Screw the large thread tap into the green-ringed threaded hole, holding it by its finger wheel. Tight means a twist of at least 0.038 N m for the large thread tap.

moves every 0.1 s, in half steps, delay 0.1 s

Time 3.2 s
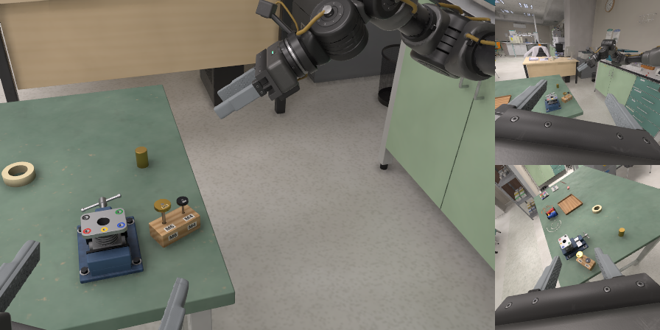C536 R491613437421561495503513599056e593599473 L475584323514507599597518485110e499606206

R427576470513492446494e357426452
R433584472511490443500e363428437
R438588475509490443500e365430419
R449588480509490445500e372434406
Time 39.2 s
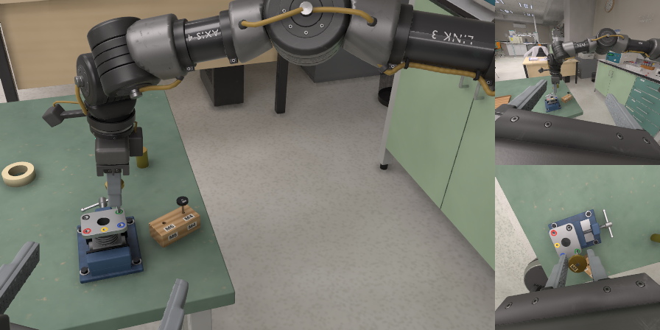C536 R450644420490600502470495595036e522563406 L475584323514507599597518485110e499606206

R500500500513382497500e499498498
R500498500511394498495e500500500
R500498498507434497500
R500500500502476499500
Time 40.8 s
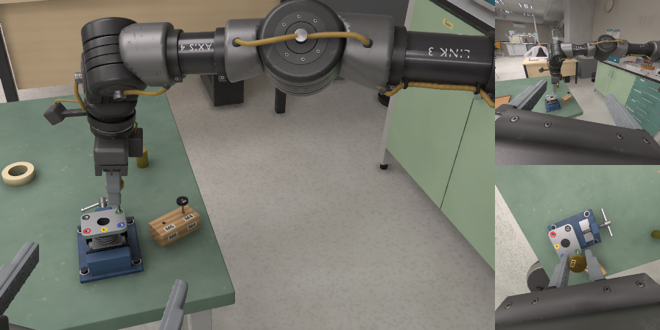C536 R450644420490599502496497600029e520571401 L475584323514507599597518485110e499606206

R502500500487616501500e500500500
R500500500487618503500e500502500
R500500500487618503500e500500502
R500502500487620503500e500500502
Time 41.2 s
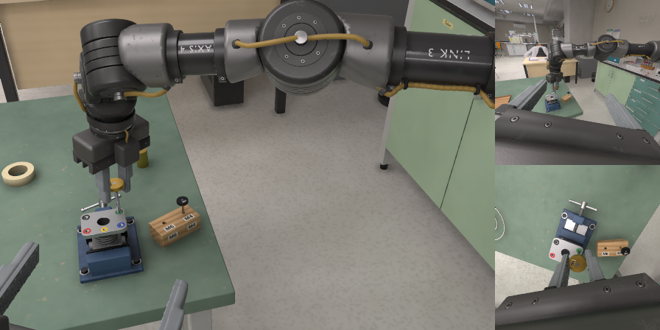C536 R450644420490599503572505569029e520571401 L475584323514507599597518485110e499606206

R500502500487618503500e501500502
R500502500487618503500e500502502
R500500500489618504500e498500501
R500500500489620504500e498502500
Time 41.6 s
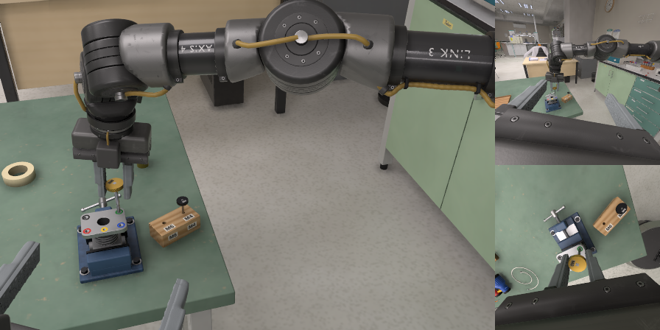C536 R451644420491600502599509491029e520571401 L475584323514507599597518485110e499606206

R500500500489618504500e500500500
R500500500489618504500e500500500
R500500500487616503500e500500502
R500500500487618503500e502500500
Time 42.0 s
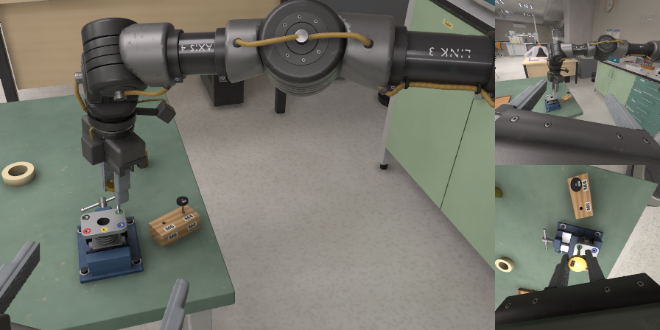C536 R451644420490599503558508419029e520571401 L476584323514507599597518485110e499606206

R500500500487618503500e501498502
R500500500487618503500e498502500
R500500500485618503500e498504500
R500500500487608503500e497508495
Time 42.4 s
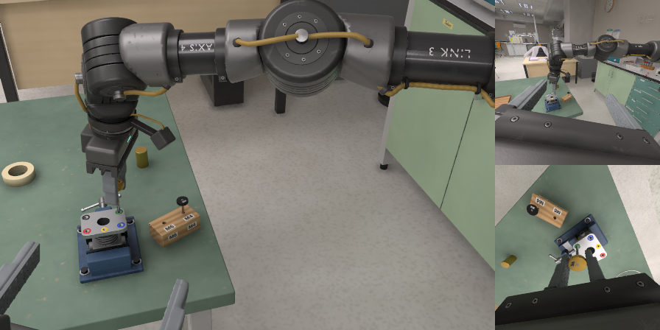C536 R451644420490599503478501403029e520571400 L475584323514507599597518485110e499606206

R500500500491566502500
R500500500496526501500
hold
hold
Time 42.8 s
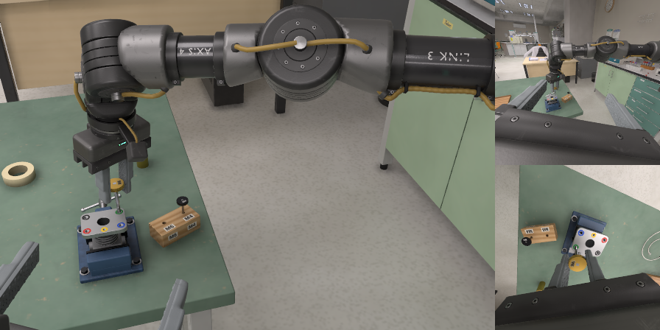C536 R451644420490600502433495426029e520572399 L475584323514507599597518485110e499606206

R500500502500500500510
R500500502500500500508
hold
hold
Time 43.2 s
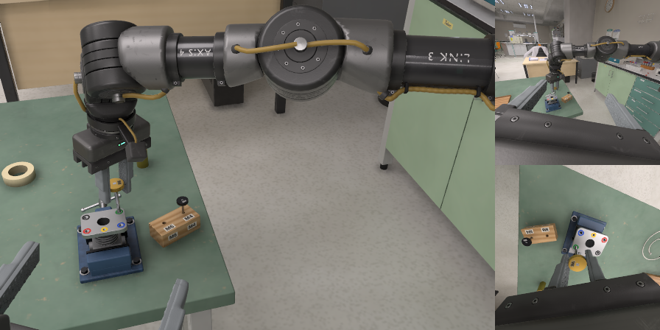C536 R451644420490600503433495426036e520572399 L475584323514507599597518485110e499606206

R500500500
R500500500502470500500
R500500500507424497500
R500500500511392498500
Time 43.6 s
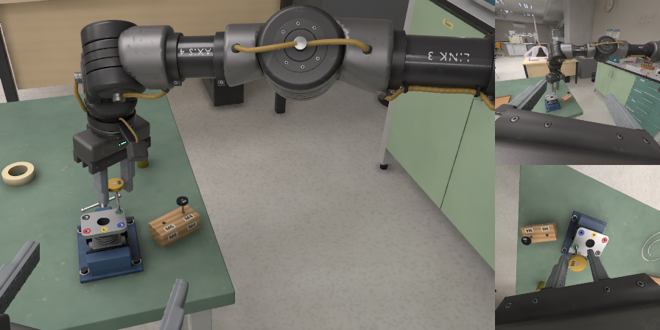C536 R451644420490599502438496422037e520572400 L475584323514507599597518485110e499606206

R500500500513382499500
R500500500511380498500
R502500500511380496500e504484509
R500498500511382496500e500494502
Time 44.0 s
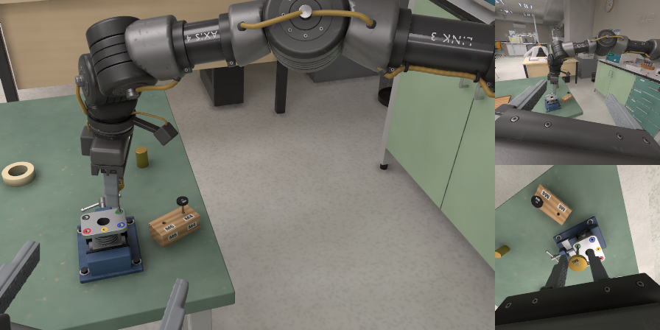C536 R450645420490599502515504401037e521564406 L475584323514507599597518485110e499606206

R500500498513382499500e502502500
R500500500513382499500e500502502
R502500500511382496500e499502498
R500498500511382496500e499498498
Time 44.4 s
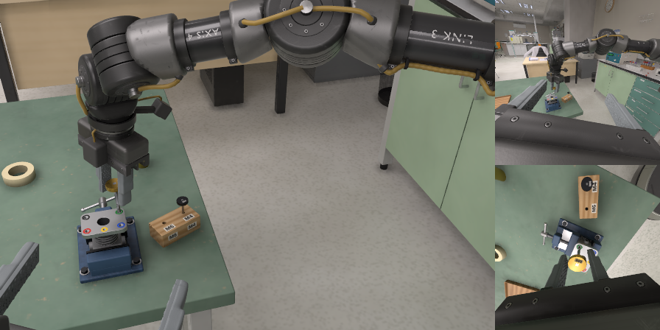C536 R450645420490599502584510446037e522564407 L475584323514507599597518485110e499606206

R500500498511382498500e502500500
R500500500513382499500e499500504
R500500502513380499500e500502500
R500500500513380497500e497502497
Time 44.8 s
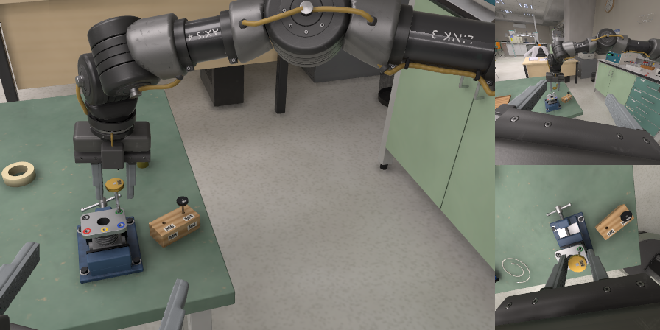C536 R451644420490599502596509528037e522564407 L475584323514507599597518485110e499606206

R500500500513380497500e499500498
R500500500511382496500e500496500
R500500500511382498500e501500504
R502500500511382498500e501500504
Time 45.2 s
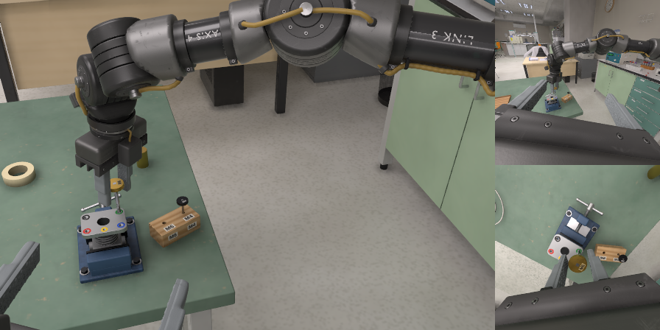C536 R450645420490600502541502591037e522564406 L475584323514507599597518485110e499606206

R501500502511382498500e502502500
R500498500513380497500e497502497
R500500498513382497500e499500496
R500500498511382496500e500496498
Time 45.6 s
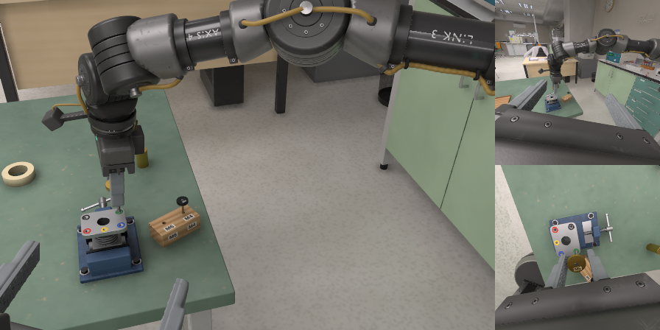C536 R451645420490599502458494591037e522564406 L475584323514507599597518485110e499606206

R500498500511380498495e501498504
R501500502508410500500
R501500502504458499500
R500500500502490499495
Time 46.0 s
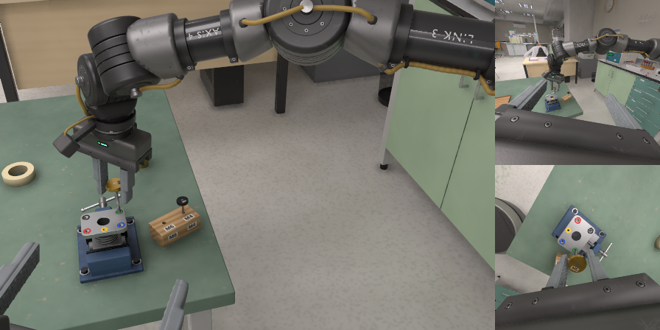C536 R451645420490599502406490534032e522563407 L475584323514507599597518485110e499606206

hold
R500500498500500500495
hold
hold
